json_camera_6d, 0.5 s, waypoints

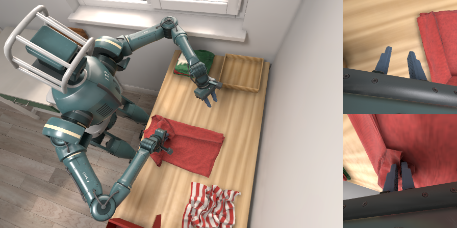R -29 123 1082, 35 -10 93, -24 95 19, 9. L 207 -60 1003, 42 64 65, -73 66 -18, 34. Base. Camera 1045, -14 -42 -89
{"right": {"position": [-0.029, 0.123, 1.082], "rotation": [0.904, 0.296, -0.309, -0.245, 0.950, 0.193], "gripper": 0.009}, "left": {"position": [0.207, -0.060, 1.003], "rotation": [0.541, 0.394, -0.743, -0.727, 0.664, -0.178], "gripper": 0.034}, "base": [0.000, 0.000, 0.000]}

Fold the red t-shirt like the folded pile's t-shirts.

{"right": {"position": [-0.032, 0.127, 1.076], "rotation": [0.904, 0.299, -0.306, -0.249, 0.949, 0.191], "gripper": 0.021}, "left": {"position": [0.207, -0.060, 1.002], "rotation": [0.541, 0.393, -0.744, -0.727, 0.664, -0.178], "gripper": 0.034}, "base": [0.000, 0.000, -0.001]}
